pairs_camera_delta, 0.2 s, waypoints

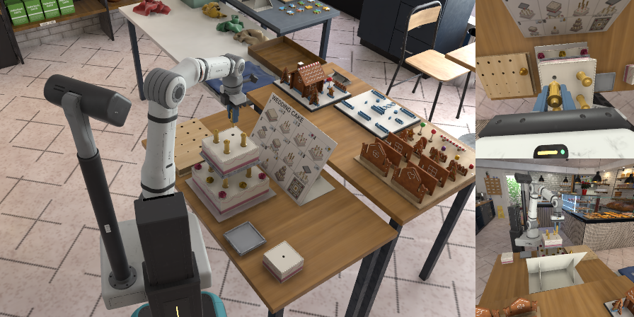R -18 -157 1696, 0 75 66, 55 55 -62, 23. Base. Camera 1330, 1 -75 -66

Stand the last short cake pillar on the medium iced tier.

position x=+0 y=+14 z=+11 rotation rx=-0.2 ry=+0.2 rz=-0.1 grip=-23 | base forward=-1 left=+0 turn_left=+0.0
